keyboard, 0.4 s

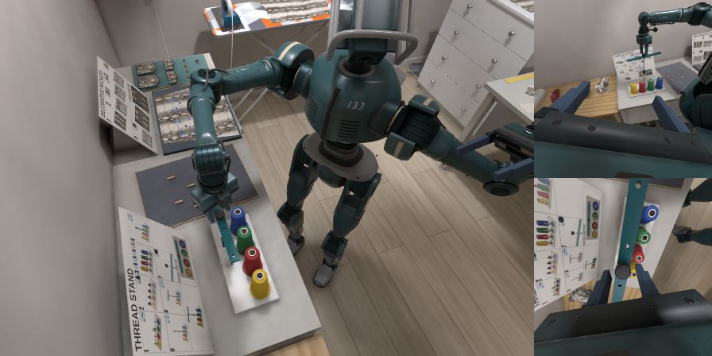R -117 734 459, 0 100 0, 72 0 69, 42. L 472 530 464, -91 33 -26, -13 38 92, 110. Base. Camera 1080, 1 79 62, 100 -1 0

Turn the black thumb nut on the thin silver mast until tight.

R> d11 r37 w29 k1 q12 j2
